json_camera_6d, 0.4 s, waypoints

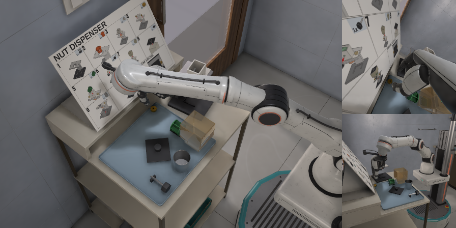R -69 -64 1329, -7 53 84, 64 -62 45, 23, tips 21 39 176, 24 107 179, 2 60 102, -14 57 94, -30 56 84. Camera 1138, 0 -59 -81
{"arm": {"position": [-0.069, -0.064, 1.329], "rotation": [-0.768, -0.569, 0.296, 0.637, -0.625, 0.451], "gripper": 0.023, "thumb": [0.021, 0.039, 0.176], "index": [0.024, 0.107, 0.179], "middle": [0.002, 0.060, 0.102], "ring": [-0.014, 0.057, 0.094], "little": [-0.030, 0.056, 0.084]}}

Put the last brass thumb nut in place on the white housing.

{"arm": {"position": [-0.074, -0.049, 1.344], "rotation": [-0.767, -0.571, 0.293, 0.637, -0.623, 0.454], "gripper": 0.025, "thumb": [0.021, 0.037, 0.176], "index": [0.023, 0.102, 0.178], "middle": [0.002, 0.062, 0.105], "ring": [-0.014, 0.057, 0.094], "little": [-0.030, 0.056, 0.085]}}
